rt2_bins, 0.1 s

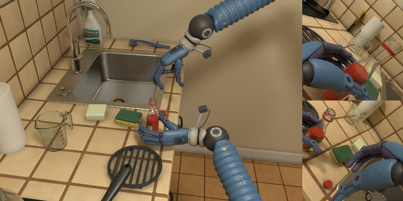R 821 -409 157, 0 0 -100, 96 30 0, 62, tips 15 3 143, 24 80 142, 6 80 142, -8 32 70. L 877 -278 82, 73 -68 -6, -68 -73 7, 75, tips 15 3 142, 23 -87 142, 6 -86 142, -10 -87 137. Camera 754 532 747, 13 -81 -58, -99 -15 0

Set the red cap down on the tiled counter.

0 128 128 128 128 128 128 118 128 128 128 128 128 128 128 128 128 128 128 128 117 139 130 128 128 128 91 128 128 128 128 128 128 128 128 128 128 128 128
